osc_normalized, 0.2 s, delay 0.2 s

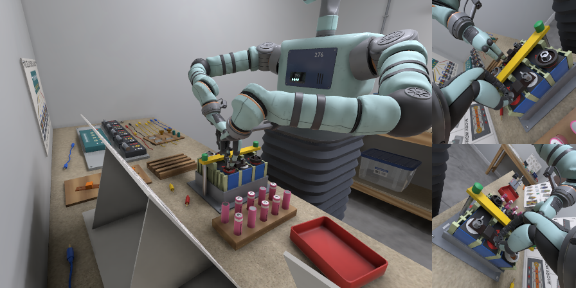R 418 -52 123, 0 -2 -100, 8 100 -2, 1, tips 12 29 104, 15 49 105, 5 37 57. L 470 54 123, 0 1 -100, 7 100 1, 1, tips 12 -30 104, 13 -50 105, 5 -37 57. Base. Camera 822 482 378, -54 -77 -34, -82 57 2

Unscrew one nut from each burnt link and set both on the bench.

[0.000, 0.000, 0.000, -0.001, -0.002, 0.692, 1.00, 0.000, 0.000, 0.000, 0.000, 0.000, 0.000, 0.000, 0.000, -0.009, 0.000, 0.003, -0.005, -0.007, 0.007, 0.680, 1.00, 0.000, 0.000, 0.000, 0.000, 0.000, 0.000, 0.000, -0.001, -0.009, 0.000, 0.000, 0.000]
